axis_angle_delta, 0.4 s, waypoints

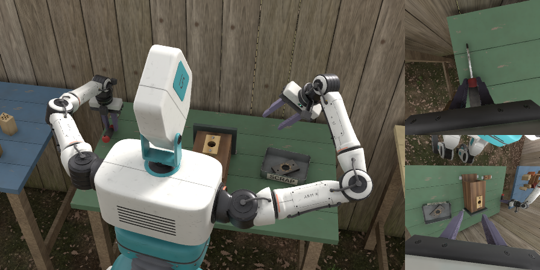R 444 -248 392, 18 54 -82, 6 83 56, 56. L 591 453 36, 11 1 -99, 10 -100 1, 27. Base. Camera -804 -384 1489, 69 21 -69, 30 -95 0

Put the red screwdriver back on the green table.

right position: 0.0 0.0 0.0
left position: 0.1 0.1 -2.1; rotation: 0.71 -0.71 0.00 0.7; gripper: 0.0
base: 0.0 0.0 0.0
